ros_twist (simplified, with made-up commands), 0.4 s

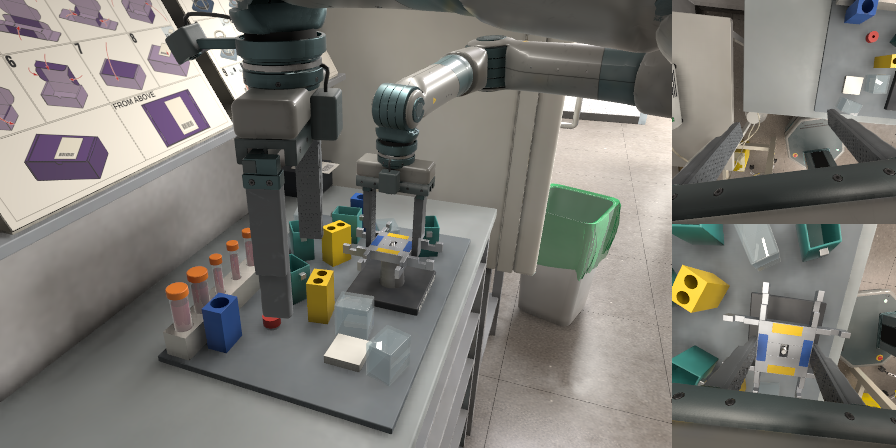R 568 -237 1007, 1 0 -100, -97 25 -1, 76. L 635 204 1231, 0 0 -100, 0 -100 0, 128. Base. Camera 523 620 1484, 15 -88 -45, -99 -16 -2

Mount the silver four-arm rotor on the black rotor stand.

right_twist: {linear: {x: 0.000, y: 0.000, z: -0.027}, angular: {x: 0.00, y: 0.00, z: 0.00}}
right_gripper: {position: 0.066}
left_twist: {linear: {x: 0.000, y: 0.000, z: 0.000}, angular: {x: 0.00, y: 0.00, z: 0.00}}
left_gripper: {position: 0.128}
cmd_vel: {linear: {x: 0.000, y: 0.000}, angular: {z: 0.000}}
